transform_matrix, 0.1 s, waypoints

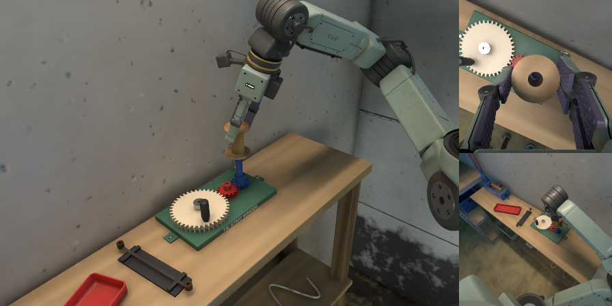R 636 173 169, 34 16 -93, 42 -91 0, 51. Camera 121 677 552, 62 -58 -53, -71 -71 -6
matrix: 0.839 0.424 0.340 0.636 0.391 -0.906 0.163 0.173 0.378 -0.004 -0.926 0.169; gripper: 0.051

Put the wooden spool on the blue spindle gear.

matrix: 0.836 0.432 0.339 0.636 0.399 -0.902 0.166 0.174 0.378 -0.004 -0.926 0.158; gripper: 0.042
